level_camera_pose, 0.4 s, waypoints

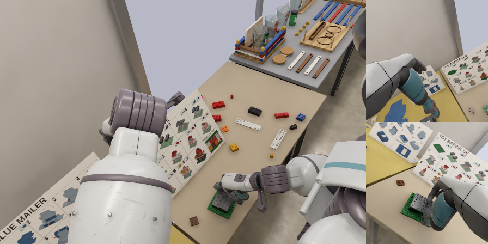R 55 1006 496, -17 99 2, -84 -15 52, 8, tips 24 37 133, 27 75 135, 9 55 93. L -195 547 408, 0 100 0, 77 0 -64, 119, tips 22 14 152, 30 -130 154, 6 -130 154. Base. Camera 1052, -9 74 67, 99 12 0
R514751374483599502416485552008t500500500i500500500m500500500 L451637352500600500577500436119t500500500i500500500m500500500 B500500500

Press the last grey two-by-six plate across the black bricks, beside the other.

R514752374494600503415493552000t500506500i500496500 B501500500
